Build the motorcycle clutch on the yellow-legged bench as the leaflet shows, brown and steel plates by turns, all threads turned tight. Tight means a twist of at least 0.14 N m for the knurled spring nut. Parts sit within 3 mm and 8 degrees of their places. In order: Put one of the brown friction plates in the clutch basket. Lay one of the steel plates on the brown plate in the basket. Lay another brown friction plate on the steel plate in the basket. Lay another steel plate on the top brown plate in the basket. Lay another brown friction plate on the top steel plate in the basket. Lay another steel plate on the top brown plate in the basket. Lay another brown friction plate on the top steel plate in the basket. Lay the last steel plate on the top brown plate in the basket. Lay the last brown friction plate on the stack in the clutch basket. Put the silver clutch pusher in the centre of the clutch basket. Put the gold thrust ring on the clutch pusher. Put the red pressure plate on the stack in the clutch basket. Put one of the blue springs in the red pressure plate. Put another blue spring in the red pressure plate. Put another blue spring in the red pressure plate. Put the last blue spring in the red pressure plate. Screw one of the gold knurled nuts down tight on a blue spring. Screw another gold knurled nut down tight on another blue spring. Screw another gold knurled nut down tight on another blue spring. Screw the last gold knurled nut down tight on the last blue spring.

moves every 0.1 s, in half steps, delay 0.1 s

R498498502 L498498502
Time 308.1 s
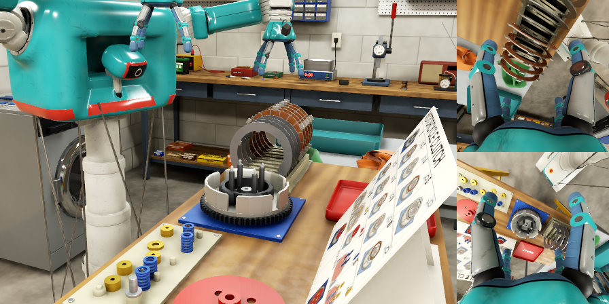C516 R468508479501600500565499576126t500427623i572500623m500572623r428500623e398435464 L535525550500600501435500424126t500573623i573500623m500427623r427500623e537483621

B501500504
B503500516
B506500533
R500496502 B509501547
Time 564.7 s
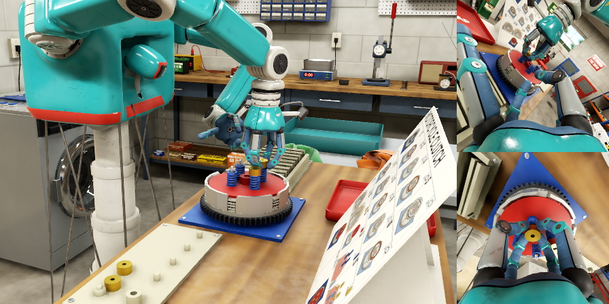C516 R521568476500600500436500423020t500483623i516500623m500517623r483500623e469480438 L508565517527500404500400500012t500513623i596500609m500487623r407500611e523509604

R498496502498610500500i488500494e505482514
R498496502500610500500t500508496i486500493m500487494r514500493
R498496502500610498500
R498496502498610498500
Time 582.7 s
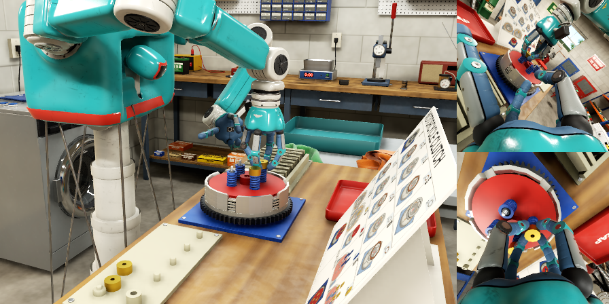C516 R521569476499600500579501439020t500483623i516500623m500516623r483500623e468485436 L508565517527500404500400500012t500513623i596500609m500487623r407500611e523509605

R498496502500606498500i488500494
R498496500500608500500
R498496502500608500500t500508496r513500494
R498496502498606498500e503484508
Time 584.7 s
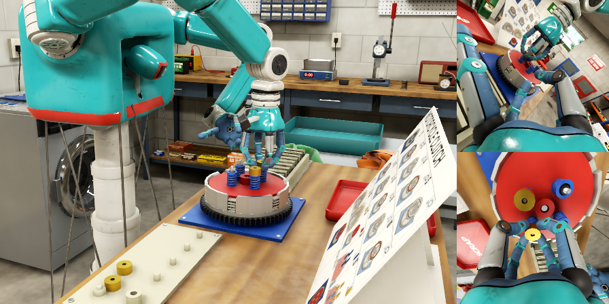C516 R521569476500600500498500600019t500482623i517500623m500515623r485500623e471471446 L508565517527500404500400500012t500513623i596500609m500487623r407500611e523509604

R496496498498578500500t500514493m500484491
R496498498500546500500
hold
R498498498500504500500
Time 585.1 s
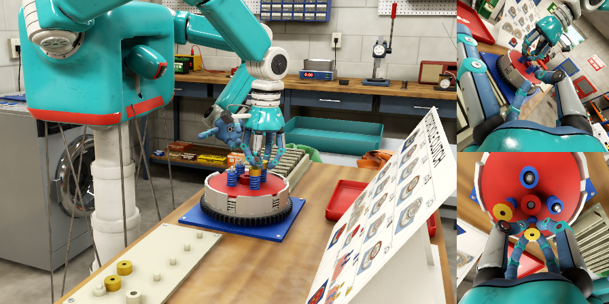C516 R521569476500600500542500591019t500482623i517500623m500515623r484500623e472470448 L509565517527500404500400500012t500513623i596500609m500487623r407500611e523509604

hold
Rt500511495i486500493m500488494r512500494
R496498500500504500500t500504498i495500498m500496498r504500498
R496496500500506500500t500499500i501500500m500501500r499500500
R496498500500506500500t500498500i502500500m500502500r498500500
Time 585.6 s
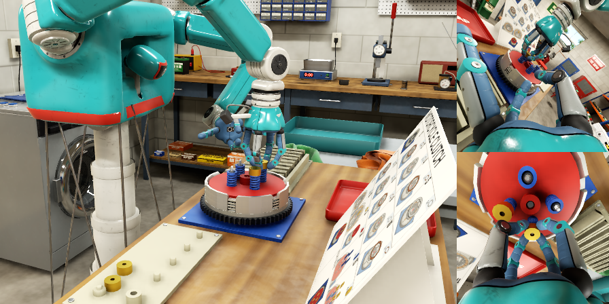C516 R521569476500600500544500590021t500481624i517500623m500516623r483500623e471469448 L508565517527500404500400500012t500513623i596500609m500487623r407500611e523509604

Rt500497500i503500500m500503500r497500500
R498496500t500496500i504500500m500504500r497500500
R498490500i504500500m500507500r495500500
R500472500500498500500i504500500m500505500
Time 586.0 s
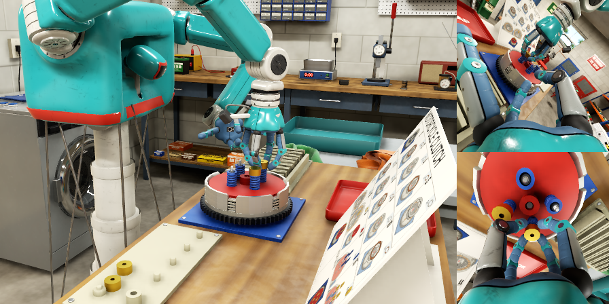C516 R520569476500600500545500589028t500478624i521500623m500519623r480500623e471469448 L508565517527500404500400500012t500513623i596500609m500487623r407500611e523509604

R498454498500494500500
R485444485500478500500
R470444468500458500500e457462467
R452466449500438500500e448478448
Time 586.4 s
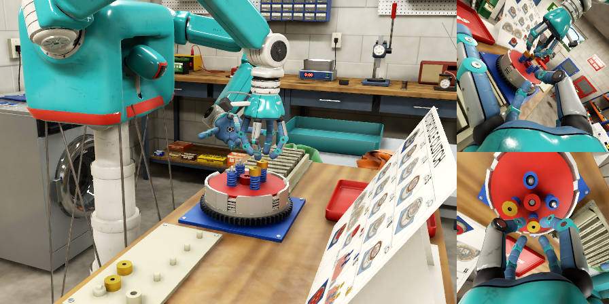C516 R519559474500600500534500594034t500476624i524500623m500523623r476500623e465463444 L509565517527500404500400500012t500513623i596500609m500487623r407500611e523509605

R441492434500424500500e441496434
R436506429502416500500
R439508430502414500500
R439506432500414500500
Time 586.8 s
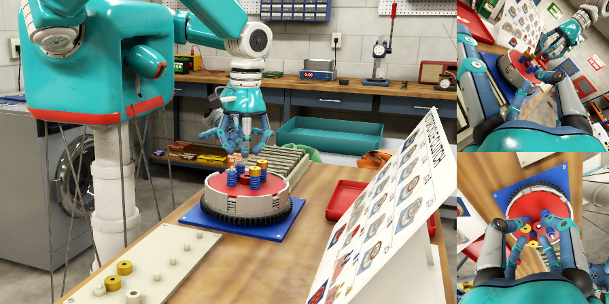C516 R506558459501600500477500597034t500476624i524500623m500523623r476500623e451463429 L508565517527500404500400500012t500513623i596500609m500487623r407500611e523509604

R439504432500414500500
R439506432500414502500
R439506432500414502500e422528452
R439506432500412500500e419526458
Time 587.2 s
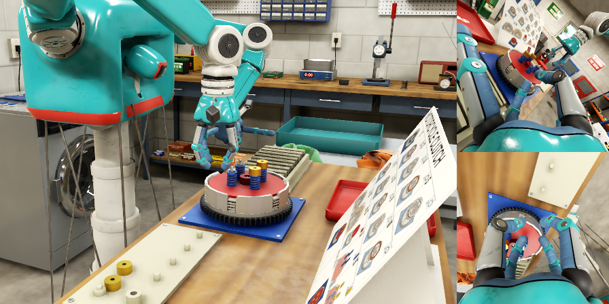C516 R493560444500600501423500563034t500476624i524500623m500523623r476500623e435468417 L508565517527500404500400500012t500513623i596500609m500487623r407500611e523509604

R439506430500412500500
R437506431500414500500
R439506432500414500500
R441508434500412500500
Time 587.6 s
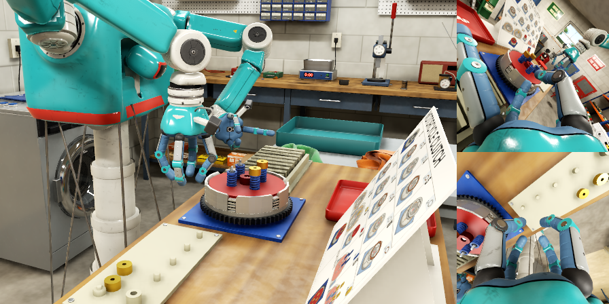C516 R480561429500600500400500503034t500476624i524500623m500523623r476500623e417472411 L508565517527500404500400500012t500513623i596500609m500487623r407500611e523509604

R441512434500414500500
R443528436500418500500
R447544440500424500500
R456560449500446502500
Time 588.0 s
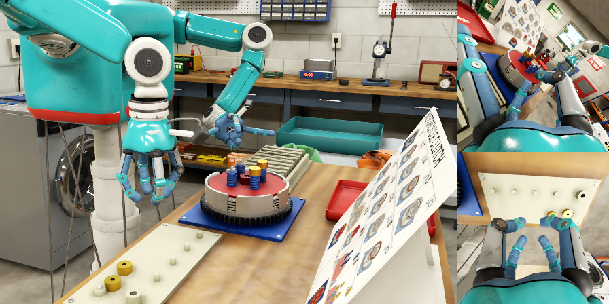C516 R468567414500600500418500443034t500476624i524500623m500523623r476500623e404476410 L508565517527500404500400500012t500513623i596500609m500487623r407500611e523509604

R465566461500470500500
R478552476500486500500e504522494
R487530487
R492514495
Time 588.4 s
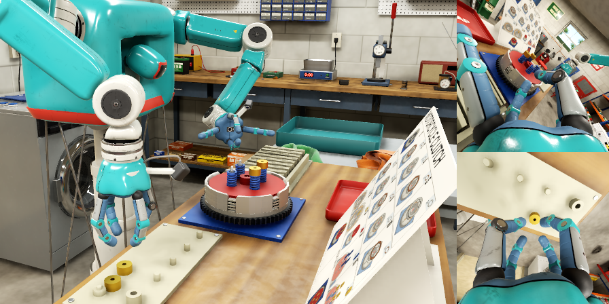C516 R461579407499600501431500427034t500476624i524500623m500523623r476500623e405480409 L508565517527500404500400500012t500513623i596500609m500487623r407500611e523509604

hold
R498498500
hold
hold
R500514498
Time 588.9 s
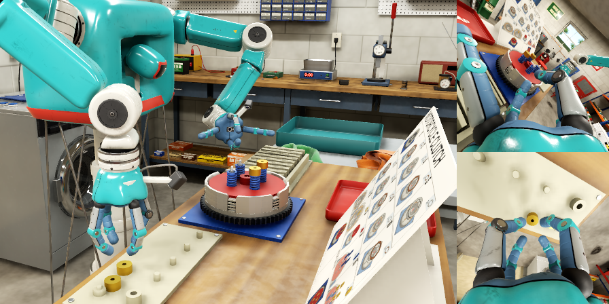C516 R461581406500600500431500428034t500476624i524500623m500523623r476500623e405480409 L508565517527500404500400500012t500513623i596500609m500487623r407500611e523509604

R500528498
R498532498
R498530498
R498526500
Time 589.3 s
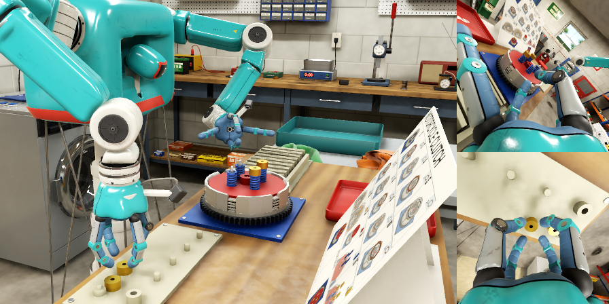C516 R461588405500600500431500428034t500476624i524500623m500523623r476500623e409483408 L508565517527500404500400500012t500513623i596500609m500487623r407500611e523509604

R498520502t500506499i496500500m500496500r505500500
R500510500m500495500
Rt500506500i496500500m500495500r505500500
Rt500505500i495500500m500495500r506500500
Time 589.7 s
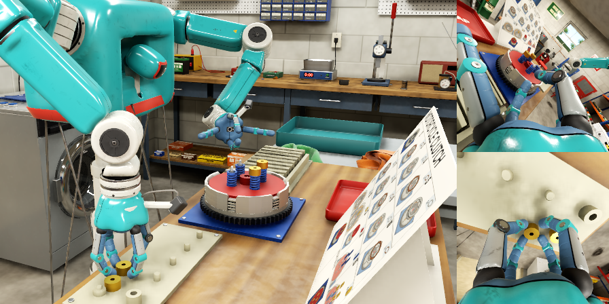C516 R461591405500600500431500428024t500482623i520500623m500520623r480500623e411484408 L508565517527500404500400500012t500513623i596500609m500487623r407500611e523509604

Rt500503500i495500500m500495500
Rt500501499i497500500m500498499r502500499
Rt500505497i495500497m500493496r507500496
Rt500510495i490500494m500487493r513500493
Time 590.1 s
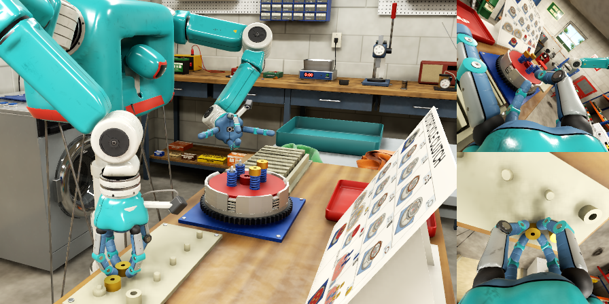C516 R461591405500600500431500428021t500483623i517500623m500518623r482500623e411484408 L508565517527500404500400500012t500513623i596500609m500487623r407500611e523509604

R498494502t500509496i491500495m500488494r512500494
R498474502m500489495r511500495
R498450500
R500422500500496498500
